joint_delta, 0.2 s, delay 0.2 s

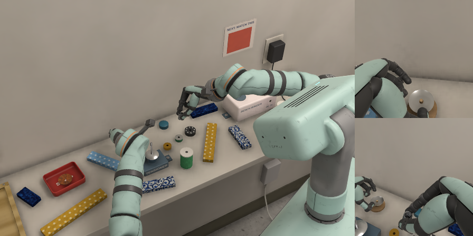R joints 57 65 -33 121 78 -85 118, 540 -173 152, 18 53 -82, 95 -32 0, 4, tips 13 24 105, 14 45 106, 5 36 59. L joints 66 12 -39 70 42 -69 100, 658 -72 38, 15 -60 -79, -97 -24 0, 29, tips 13 -10 91, 13 -68 91, 5 -36 62. Torso joints 224. Camera -55 514 974, 49 -55 -68, -75 -66 0

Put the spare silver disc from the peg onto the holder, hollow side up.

R500500500500500500500496t500505499i500499498m500500500 L502487486469482532498501t500501500i500499500m500500500
